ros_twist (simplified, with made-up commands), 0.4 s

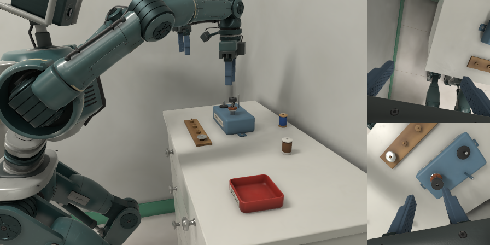R 561 -45 178, -1 -1 -100, 50 87 -1, 44. L 482 280 245, 0 0 -100, 0 -100 0, 110. Base. Camera 259 -879 371, 16 92 -35, 98 -19 -7

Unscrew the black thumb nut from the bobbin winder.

right_twist: {linear: {x: 0.025, y: 0.021, z: -0.023}, angular: {x: 0.00, y: 0.01, z: -0.64}}
right_gripper: {position: 0.044}
left_twist: {linear: {x: 0.000, y: 0.000, z: 0.000}, angular: {x: 0.00, y: 0.00, z: 0.00}}
left_gripper: {position: 0.110}
cmd_vel: {linear: {x: 0.000, y: 0.000}, angular: {z: 0.000}}
